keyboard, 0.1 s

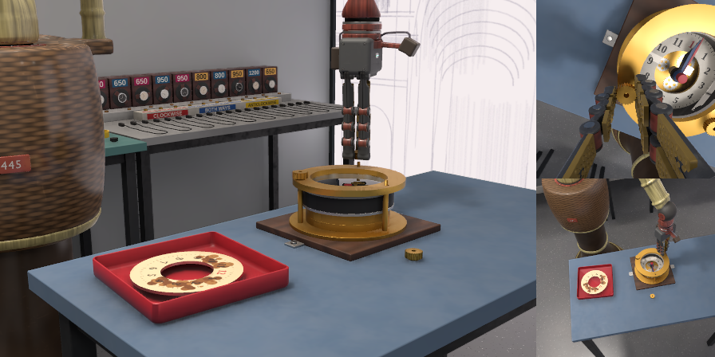R 151 210 1112, 0 100 0, -38 0 -92, 22. Camera 334, 0 23 97, 100 1 0

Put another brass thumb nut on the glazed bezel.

> x10
